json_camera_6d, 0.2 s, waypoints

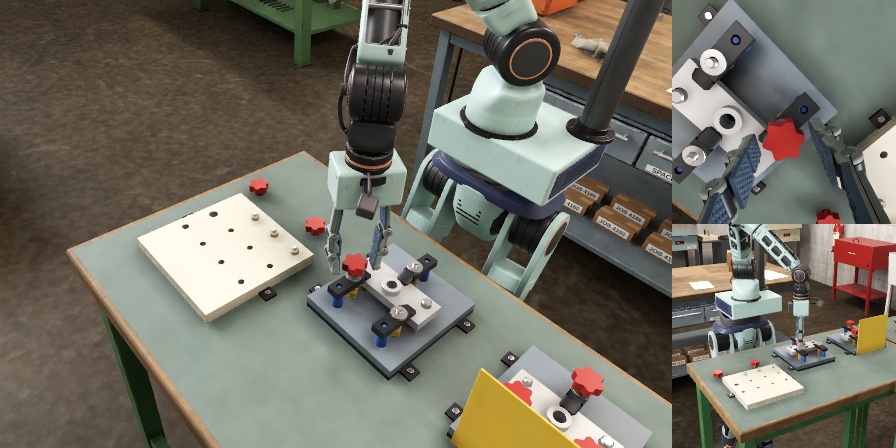R 31 53 830, -7 76 64, -97 9 -21, 53. Base. Camera 1543, 7 -76 -65
{"arm": {"position": [0.031, 0.053, 0.830], "rotation": [0.223, 0.642, -0.734, -0.972, 0.093, -0.214], "gripper": 0.053}, "base": [0.000, 0.000, 0.000]}

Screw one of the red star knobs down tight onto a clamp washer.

{"arm": {"position": [0.030, 0.054, 0.830], "rotation": [0.673, 0.512, -0.534, -0.736, 0.397, -0.548], "gripper": 0.053}, "base": [0.000, 0.000, 0.000]}
